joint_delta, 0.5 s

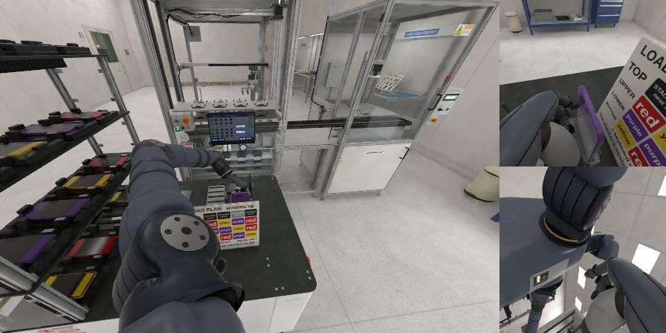R joints 27 82 -47 132 6 77 36, 227 -143 354, -14 98 -15, -59 4 80, 70, tips 15 -12 123, 15 101 125, 6 43 74, -10 40 66, -21 39 60. L joints 56 91 -91 69 154 -71 -60, 336 533 87, -34 -50 -79, -89 44 10, 71, tips 15 12 123, 15 -105 124, 7 -43 74, -10 -40 66, -21 -39 59. Torso joints 763. Base. Head 57 34. Camera 98 74 643, 45 69 -57, 84 -54 0

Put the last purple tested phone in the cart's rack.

R500501500501500499499499t500500501i500504498m500500500r500500500l500500500 L500500500500501500499474t500480502i500510502m500500500r500500500l499500500 B500500500
